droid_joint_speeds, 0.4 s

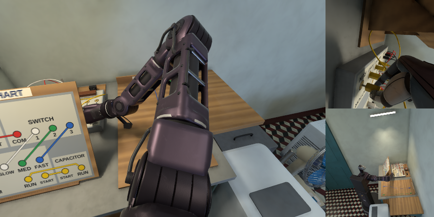R joints 10 113 -54 123 135 30 -100, 413 -448 68, 60 -58 -55, 71 70 4, 1, tips 13 29 104, 13 48 105, 6 38 53, -8 36 47, -19 35 43. Torso joints 576. Base. Head -80 42. Camera 64 -85 484, 13 -73 -67, -98 -17 0

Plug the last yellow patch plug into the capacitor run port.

[-0.01, -0.08, -0.04, -0.05, -0.07, 0.02, 0.01, 1.00, 0.002, 0.019, -0.013, 0.004, -0.015, -0.013, 0.000, 0.000, 0.000, 0.000, 0.000, 0.000, 0.000, 0.000, 0.000, 0.000, 0.000, 0.000, 0.000, 0.00, 0.00]
